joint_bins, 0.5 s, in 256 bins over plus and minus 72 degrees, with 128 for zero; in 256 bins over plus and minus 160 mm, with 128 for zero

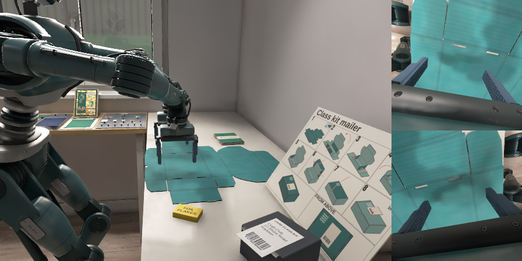R joints 83 24 -106 90 83 -72 -22, 463 -86 62, 0 -1 -100, -100 -1 0, 109. L joints 83 26 -105 92 82 -71 -22, 461 90 66, 1 -1 -100, 100 -1 1, 109. Torso joints 387. Base. Camera 369 -996 441, 16 94 -29, 99 -16 2

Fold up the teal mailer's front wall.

125 127 127 125 126 131 127 96 124 127 127 124 127 131 126 96 128 128 128 128
